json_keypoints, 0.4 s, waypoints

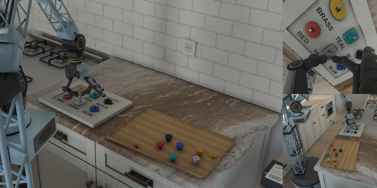R 705 46 979, 2 -5 -100, 50 -86 6, 11, tips 0 -19 157, 30 110 169, 0 15 160, -30 110 169. Camera -864 -718 1913, 85 25 -47, 29 -96 2
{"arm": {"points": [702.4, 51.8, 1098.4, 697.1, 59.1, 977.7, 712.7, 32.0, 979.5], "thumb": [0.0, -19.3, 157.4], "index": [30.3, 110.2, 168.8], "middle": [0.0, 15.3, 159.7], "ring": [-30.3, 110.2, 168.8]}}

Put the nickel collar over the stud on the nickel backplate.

{"arm": {"points": [703.4, 50.7, 1090.7, 700.8, 53.0, 970.3, 710.7, 35.7, 971.4], "thumb": [0.0, -17.2, 156.1], "index": [30.3, 113.9, 165.9], "middle": [0.0, 13.2, 158.6], "ring": [-30.3, 114.0, 165.9]}}
